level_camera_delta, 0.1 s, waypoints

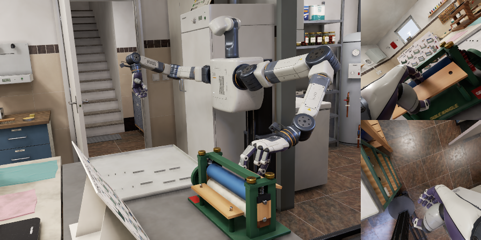R -235 219 1936, 60 64 -48, -49 77 41, 37, tips 14 21 124, 21 73 125, 4 73 125, -13 73 122, -27 75 109. L 198 373 944, -46 87 -19, 79 50 35, 46, tips 15 -15 125, 24 -76 126, 6 -76 125, -10 -42 56, -22 -42 51. Base. Camera 501, -1 20 98, 100 6 0

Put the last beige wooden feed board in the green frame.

R500500500500499500501t500499500i500500500m500500500l500500500 L496518496499500500486t501484498i499508499m500507498r500501501l500500500 B500500500
